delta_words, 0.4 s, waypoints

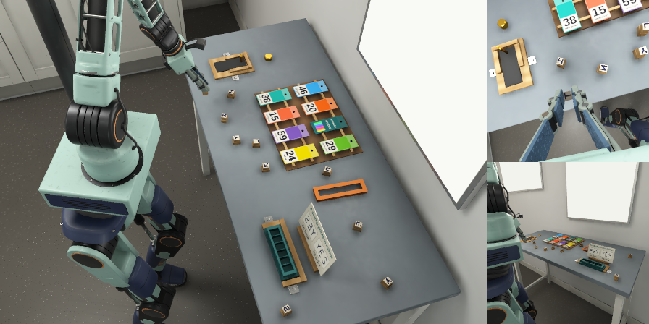R -135 1114 1098, 39 91 10, 24 0 -97, 17. Base. Camera 1199, 0 82 58, 100 0 0

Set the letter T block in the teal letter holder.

R right 106 up 37 near 115 cw 21 close 6 B500500500
